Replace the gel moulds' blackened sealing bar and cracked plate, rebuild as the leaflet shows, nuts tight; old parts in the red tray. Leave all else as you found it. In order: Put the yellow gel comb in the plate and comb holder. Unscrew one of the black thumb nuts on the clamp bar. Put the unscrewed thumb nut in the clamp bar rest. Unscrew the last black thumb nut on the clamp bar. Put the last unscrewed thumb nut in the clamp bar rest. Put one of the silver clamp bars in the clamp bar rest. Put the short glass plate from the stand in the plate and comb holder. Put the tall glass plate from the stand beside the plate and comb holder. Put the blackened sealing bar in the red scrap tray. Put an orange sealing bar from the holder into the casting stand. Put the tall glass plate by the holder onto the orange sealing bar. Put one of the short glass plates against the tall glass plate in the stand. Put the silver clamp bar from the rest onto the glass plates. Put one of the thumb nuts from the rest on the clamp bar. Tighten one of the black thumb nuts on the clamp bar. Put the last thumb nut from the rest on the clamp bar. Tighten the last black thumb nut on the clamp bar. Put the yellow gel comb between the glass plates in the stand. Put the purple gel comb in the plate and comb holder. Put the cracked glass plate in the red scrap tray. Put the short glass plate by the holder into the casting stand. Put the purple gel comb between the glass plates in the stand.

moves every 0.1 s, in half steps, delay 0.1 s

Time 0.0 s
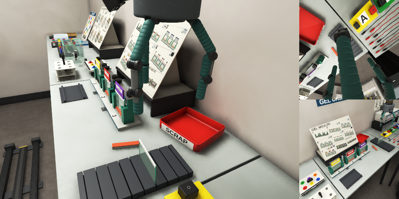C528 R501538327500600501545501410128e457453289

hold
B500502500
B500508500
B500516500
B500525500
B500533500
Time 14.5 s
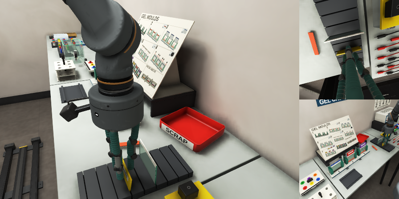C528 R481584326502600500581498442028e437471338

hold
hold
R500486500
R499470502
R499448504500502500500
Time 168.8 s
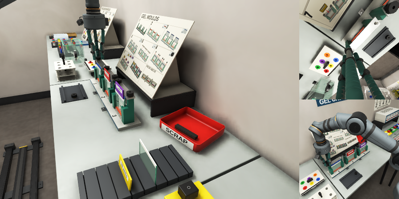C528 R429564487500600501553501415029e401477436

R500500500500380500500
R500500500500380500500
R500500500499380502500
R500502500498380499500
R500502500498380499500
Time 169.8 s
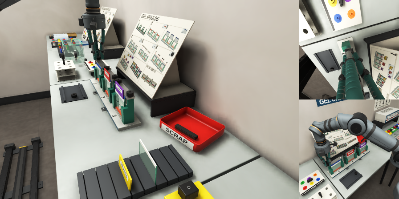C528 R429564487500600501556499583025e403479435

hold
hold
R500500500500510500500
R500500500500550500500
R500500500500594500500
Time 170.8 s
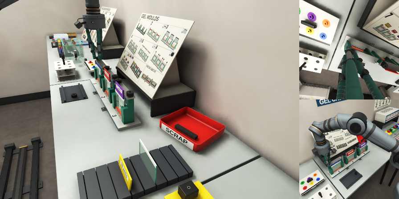C528 R429564487500600501599500484023e401478436

R500500500500620500500
R500500500502620501500
R500500500502620501500
R500500500500618500500
R500500500500618500500
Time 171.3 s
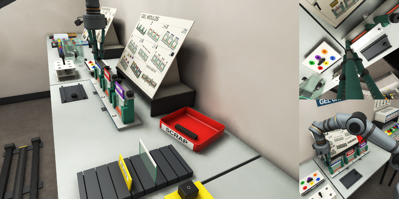C528 R429564487500600501529501404023e400477437

R500500500500620500500
R500500500500620500500
R500500500500620500500
R500500500500620500500
R500500500500620500500
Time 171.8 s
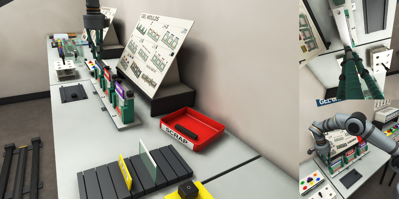C528 R429564487500600501427500432023e399476438

R500500500500620500500
R500500500500620500500
R500500500500620500500
R500500500500620500500
R500500500500612500500
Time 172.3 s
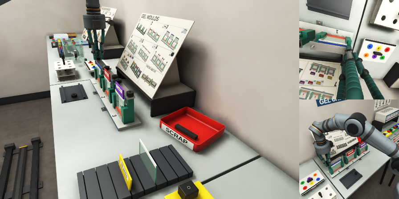C528 R429564487500600501407499536023e397477440

R500500500500570500500
hold
R500500500500504500500
hold
hold
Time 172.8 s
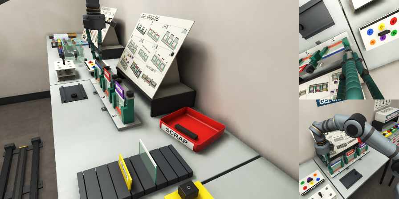C528 R429564487500600501430499572023e396477440

R500500500500500500510
R500500500500500500506
hold
hold
R500500500500492500500
R500500500500450500500
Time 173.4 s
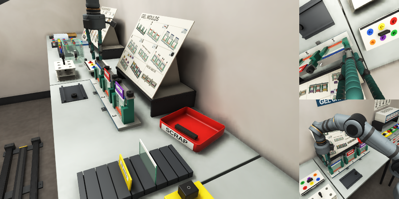C528 R429564487500600501429499570030e396477440

R500500500500404500500
R500500500500384500500
R500500500500380500500
R500500500500380500500
R500500500500380500500
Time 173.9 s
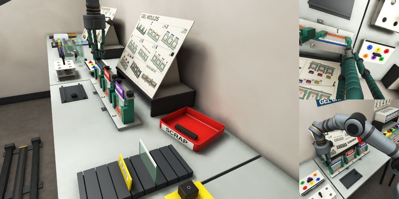C528 R429564487500600501401500487030e398476439

R500500500500380500500
R500500500500380500500
R500500500502380501500
R500500500500380500500
R500500500500380500500
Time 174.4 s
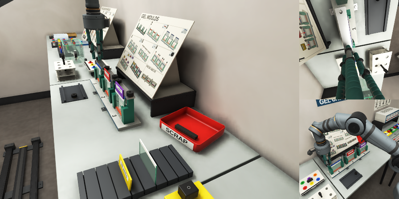C528 R429564487500600501468501405030e400476437

R499500502500380500500
R502500501499380502500
R500500500499380502500
R500500500500380500500
R500500500500380500500
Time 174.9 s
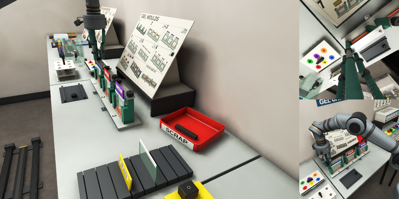C528 R429564487500600501579501439030e401477436

R500500500500380500500
R500502500500380500500
R500500500500380500500
R500500500500380500500
R500500500500380500500
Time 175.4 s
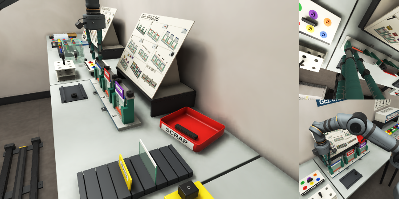C528 R429564487500600501594500534030e402478435

R500500500498388499485
R500500500498430499500
R498500499500474500500
R500500500
hold
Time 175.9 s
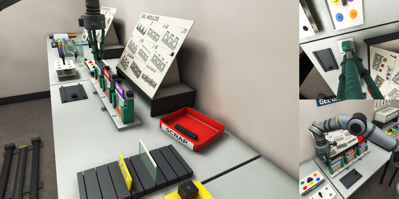C528 R429564487500600501554499584024e402479435

hold
R500500500500510500500
R500500500500550500500
R500500500500592500500
R500500500500612500500
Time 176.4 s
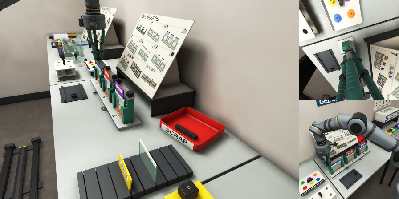C528 R429564487500600501573499568023e402478436

R500500500500616500500
R500500500500618500500
R500500500500618500500
R500500500500618500500
R500500500500618500500
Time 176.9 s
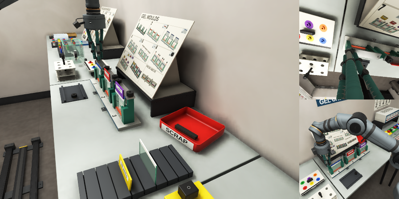C528 R429564487500600501594500467023e401478436

R500500500500616500500
R500500500500616500500
R500500500500618500500
R500500500500618500500
R500500500500618500500
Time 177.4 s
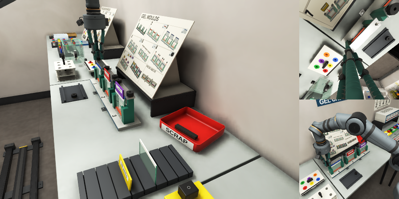C528 R429564487500600501514501401023e400477438

R500500500500618500500e499498497
R500500500500616500500
R500500500500616500500
R500500500500618500500
R500500500500618500500
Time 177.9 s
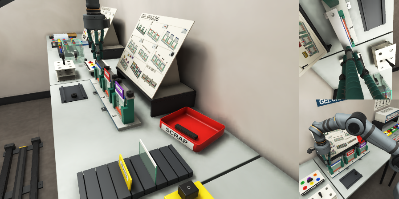C528 R429564487500600501419500442023e399477438

R500500500500618500500
R500500500500612500500
R500500500500572500500
R500500500500530500500
hold
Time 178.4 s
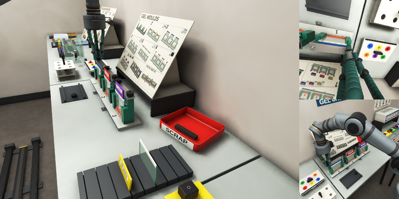C528 R429564487500600501402499521023e398476439

hold
R500500500500504500510
R500500500500504500507
hold
hold
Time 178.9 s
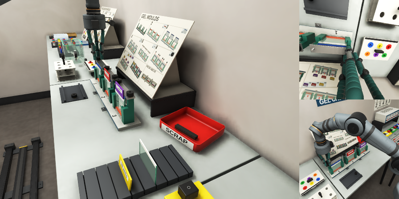C528 R429564487500600501403499523030e398476439

R500498500
R500486500
R500470500
R499448497500494500500
R495432490500486500500
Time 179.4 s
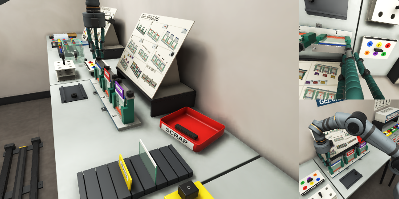C528 R429559487500600501403499523030e397474438

R492436474500466500500
R485452457498446499503
R482478441498426499500
R478502434497412501500
R479522432499404502500
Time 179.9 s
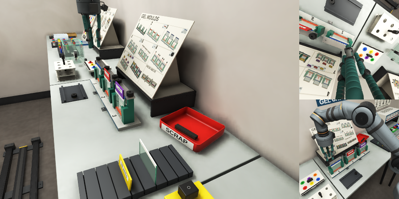C528 R425548475500600501405501468033e393461426

R480532434499400502500
R479536436498400499500
R479538438498400499500
R480542441497400501500
R482544441499398502500
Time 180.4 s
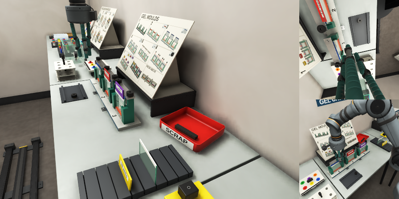C528 R420557460501600501461501408033e392454415

R482544441499398502500
R480548439497400501500
R479556438498400499500
R479564438500402500500
R481572443499414502500
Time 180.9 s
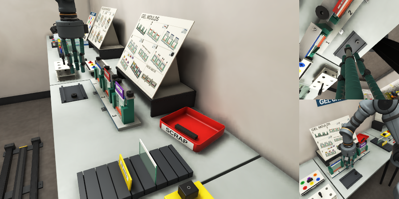C528 R414573441501600501560500420033e394453409

R486578453499432502500
R492574472499460502500
R497562489500484500500
R499544497
R498526499
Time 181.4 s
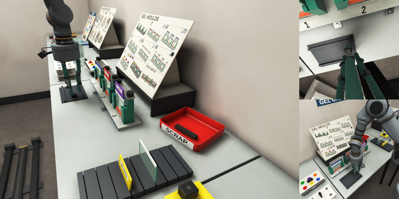C528 R413590434500600501583500444033e402461416

R499512502500500500500
hold
hold
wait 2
R502500501500500500481
hold
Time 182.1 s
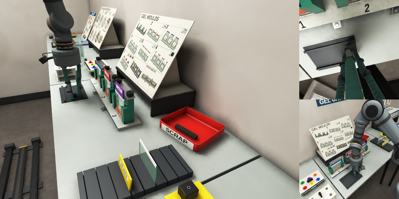C528 R413592435500600501583500444033e402463417

hold
hold
hold
hold
hold
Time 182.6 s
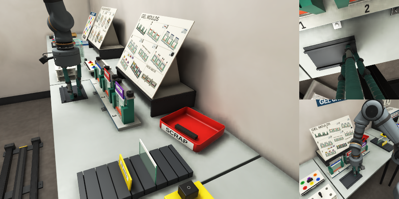C528 R413592435500600501583500444024e403463417

hold
hold
hold
R500496500
R500486500
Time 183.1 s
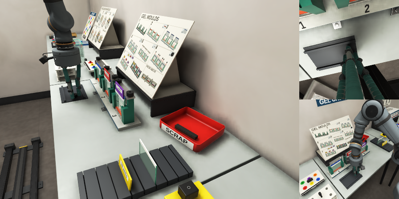C528 R413591435500600501583500444023e402462417

R501472503500498500500
R508450507500482500500
R518430516500462500500
R531426527500436500500
R541432535500414500500
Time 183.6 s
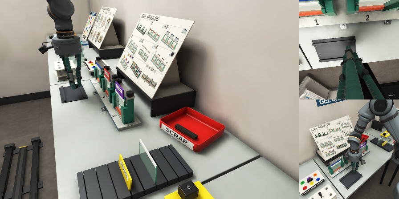C528 R416577438501600501595500469023e398455408

R546444539500404500500
R548452539498400499500
R548458539498400499500
R548462539500400500500
R550464540500400500500
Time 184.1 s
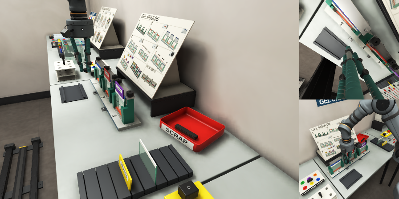C528 R428564449500600500582500557023e402457407

R549462542501402498500
R549464542501412498500
R548472539500424500500
R540492532500444500500
R528510524503462499500
